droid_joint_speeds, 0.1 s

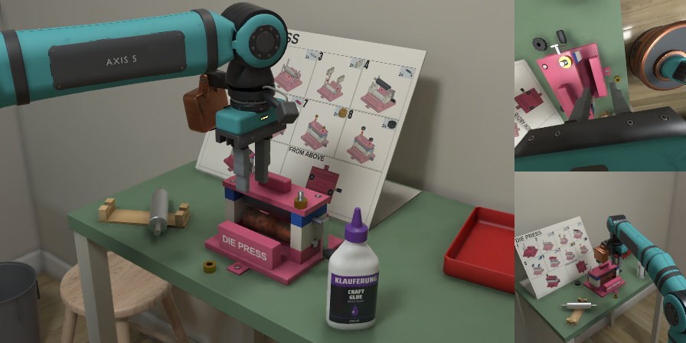R joints 39 0 88 0 91 -113, 530 -372 165, 0 0 -100, -97 26 0, 34. Camera -274 -767 578, 82 40 -41, 43 -90 -1

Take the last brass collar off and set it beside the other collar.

[0.09, 0.22, -0.14, 0.00, -0.08, -0.09, 0.69]
